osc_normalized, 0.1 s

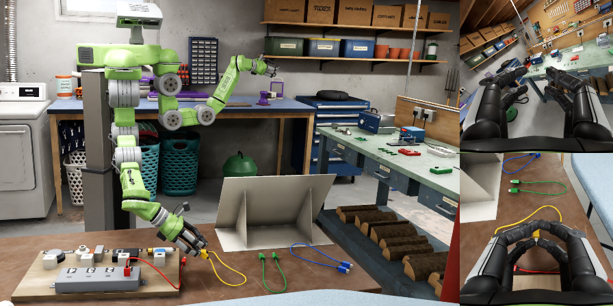R 515 -500 96, 72 31 -63, 39 -92 0, 0, tips 18 0 142, 18 9 143, -18 8 145, -18 -8 145. L 496 641 586, 54 83 -10, 71 -52 -48, 29, tips 18 23 147, 18 -23 146, -18 -23 146, -18 23 146. Base. Camera 916 -1625 726, -26 93 -26, 96 28 4

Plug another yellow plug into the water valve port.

[0.047, 0.004, -0.054, -0.037, 0.106, 0.005, 1.00, 0.000, -0.041, 0.025, 0.000, 0.057, 0.038, 0.000, 0.053, 0.041, 0.000, -0.053, 0.041, 0.000, 0.000, 0.000, 0.000, 0.000, 0.000, 0.53, 0.000, 0.000, 0.000, 0.000, 0.000, 0.000, 0.000, 0.000, 0.000, 0.000, 0.000, 0.000, 0.000, 0.000, 0.000]
